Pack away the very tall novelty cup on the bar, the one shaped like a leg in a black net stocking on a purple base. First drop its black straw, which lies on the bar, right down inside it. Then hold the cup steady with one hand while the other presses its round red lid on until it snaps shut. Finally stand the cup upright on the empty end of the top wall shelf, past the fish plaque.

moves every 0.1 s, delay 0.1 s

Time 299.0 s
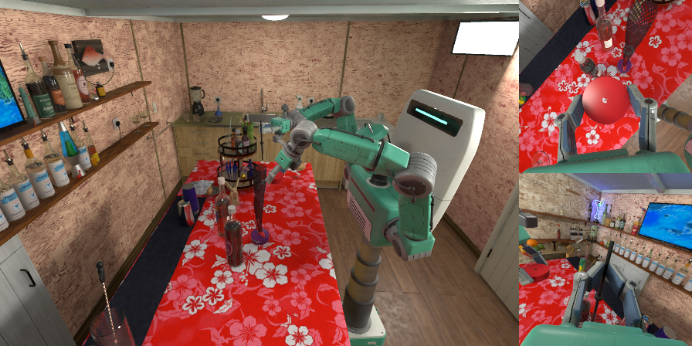C529 R502599521427500432432500573006e611595609 L514625470462587532565500576066e611596418

R500539497e495498487
R501545499e495498484
R501546500e493498482
R501543500e490499483
R501539500e487500485
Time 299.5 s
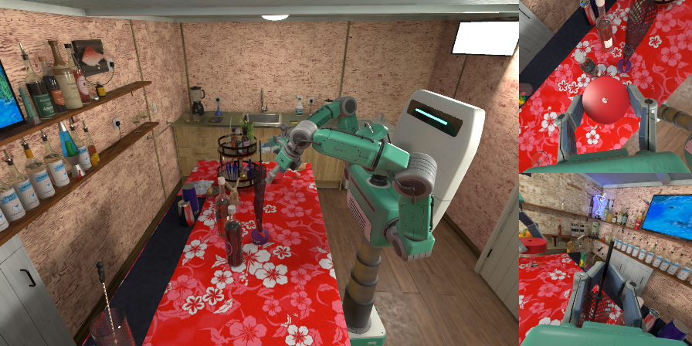C529 R502621520427500431431500573006e610593600 L514625470462587532565500576066e611596418

R502530500e488502490
R502518500
R502508500
hold
R501499500
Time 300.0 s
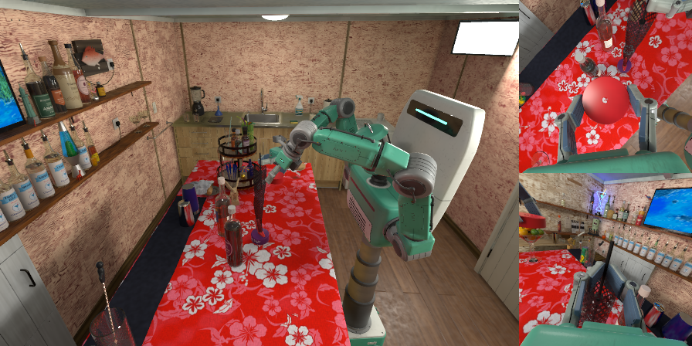C529 R502633520427500431431500573006e606593595 L514625470462587532565500576066e611596418

hold
hold
hold
R502498501
hold
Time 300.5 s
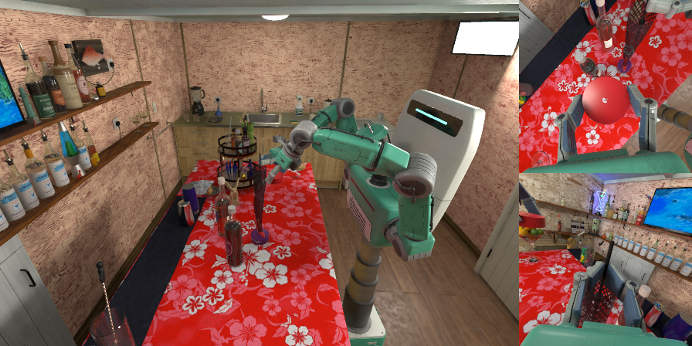C529 R502633520427500431431500573006e606593595 L514625470462587532565500576066e611596418

hold
R501498501
hold
hold
R502499500500500500540
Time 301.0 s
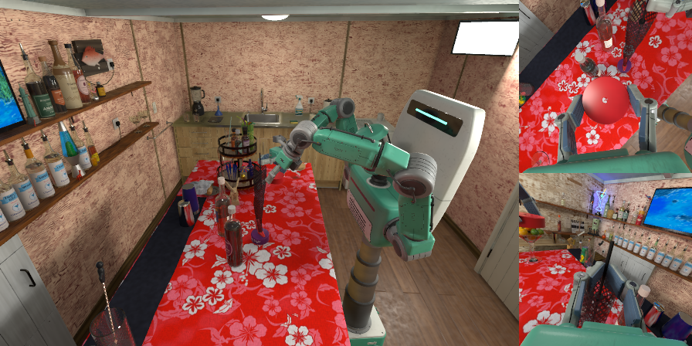C529 R502633520427500431431500573006e606593596 L514625470462587532565500576066e611596418

R502499500500500500540
R502498500500500500540
R501498500500500500540
R501498501500500500540
R502499501500500500540
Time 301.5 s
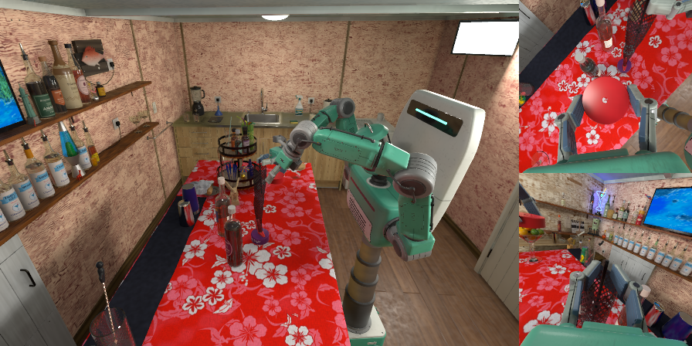C529 R502633520427500431431500573031e606593596 L514625470462587532565500576066e611596418

R502499501500500500540
R502498500500500500540
R501498500500500500540
R501498500500500501519
hold
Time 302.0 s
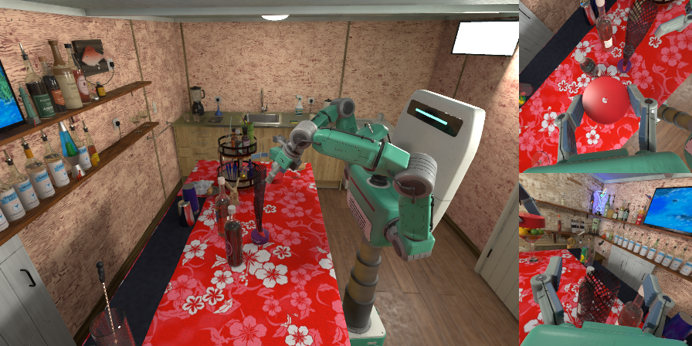C529 R502633520427500431431500573115e606593596 L514625470462587532565500576066e611596418

R502499500500500500500
R506500504
R513501511
R519508518
R522519521
